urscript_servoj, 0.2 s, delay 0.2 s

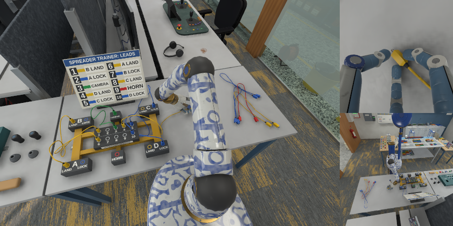R joints 11 62 23 95 -82 65 -30, 557 -123 821, 7 -70 -71, -7 71 -70, 24, tips 0 -20 147, 18 11 147, -17 10 147. Torso joints 569. Base. Camera 11 134 1584, 56 -13 -81, -23 -97 0
servoj([0.1879, 1.0745, 0.4000, 1.6564, -1.4236, 1.1428, -0.5245])
rq_move(212)
set_thumb([0.000, -0.020, 0.147])
set_index([0.018, 0.011, 0.147])
set_middle([-0.017, 0.010, 0.147])
set_torso([0.569])
set_base([0.000, 0.000, 0.0000])

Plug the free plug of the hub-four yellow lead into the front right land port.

servoj([0.1854, 1.0914, 0.3904, 1.6490, -1.4344, 1.1320, -0.5147])
rq_move(211)
set_index([0.017, 0.012, 0.147])
set_middle([-0.018, 0.011, 0.147])
set_base([0.000, 0.000, 0.0001])
